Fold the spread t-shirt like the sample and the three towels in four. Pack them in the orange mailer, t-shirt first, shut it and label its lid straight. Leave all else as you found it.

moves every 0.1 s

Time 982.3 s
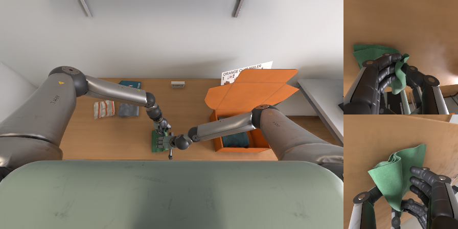C560 R487692306453585524412455486034t500475644i523527646m500526646r477526647e591598302 L489686323521597489598479506004t500509643i523492645m500487646r477492645e417568318 E500560

R502500500t500504500i500496500m500496500r500495500
R502500500t500504500i500496500m500496500r500495500
R502500499i500496500m500496500r500495500
R502500499t500504500i500496500m500496500r500495500
Ri500496500m500496500r500495500
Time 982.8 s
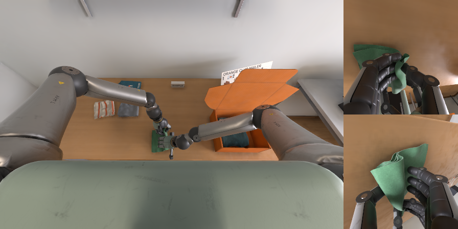C560 R488693306453585524412455486025t500479644i523522646m500521646r477520647e591597302 L489686323521597489598479506004t500509643i523492645m500487646r477492645e416568318 E500560

R502500499t500504500i500495500m500496500r500495500
R502500500m500496500r500495500
R502500500t500504500i500495500m500496500r500495500
Rm500496500r500495500
R502499499t500504501i500496501m500496501r500495500
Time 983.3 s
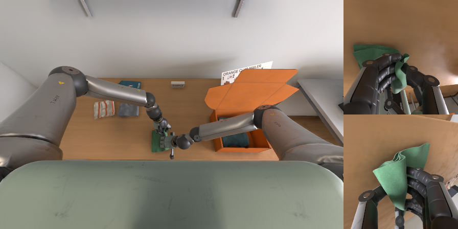C560 R489693307453585524412455486014t500484644i523515646m500515646r477512647e592597301 L489686323521597489598479506004t500509643i523492645m500487646r477492645e416568318 E500560

R502500499t500504501i500496501m500496501r500495500
Rt500504500i500495500m500495500r500495500
R501500500t500505500i500494500m500494500r500495500
R501498500t500505500i500494500m500494500r500494500
Rt500505500i500494500m500494500r500494500
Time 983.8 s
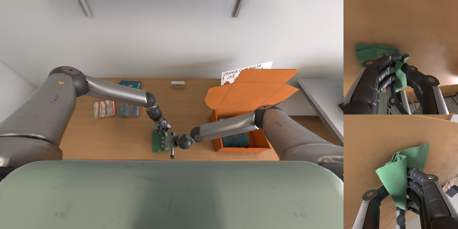C560 R490693307453585524412455486003t500489645i523509647m500509648r477505647e593597301 L489686323521597489598479506003t500508643i523492645m500487646r477492645e416568318 E500560

R500498499t500505500i500494500m500493500r500494500 Lr500501500
Rt500506499i500494499m500492498
Rt500502499i500493499m500491498
Rt500508497i500496498m500493497r500495498 Li500501500
Rt500512495i500495498m500491496r500493497
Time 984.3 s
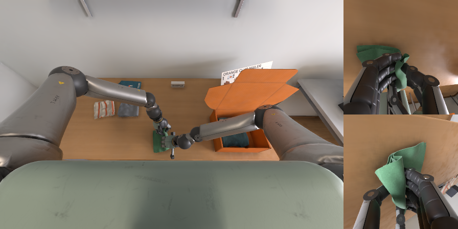C560 R490692307453585524412455486002t500488646i523503647m500508649r477502648e593597301 L489686323521597489598479506003t500508643i523492645m500487646r477492645e416568318 E500560

Rt500516493i500494497m500490495r500492496
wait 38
Lt500497499
Lt500502501i500497501m500502500r500497501
Lt500507502i500494501m500499500r500494501
Lt500507502m500498500
